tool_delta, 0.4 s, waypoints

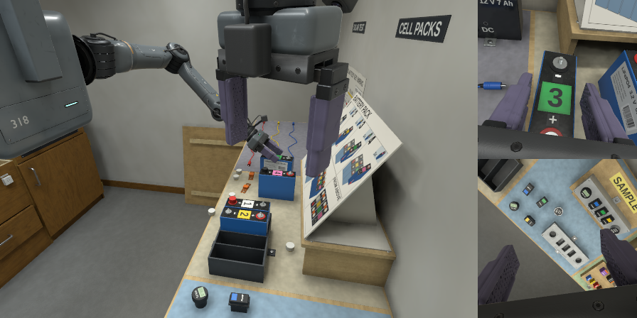R 34 110 249, 3 100 5, 73 1 -69, 94. L 146 461 934, 78 55 -30, -36 1 -93, 57. Base. Camera 563, -1 45 89, 100 2 0

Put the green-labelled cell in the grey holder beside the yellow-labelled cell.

R500500500 L500500500499501499477 B500501500
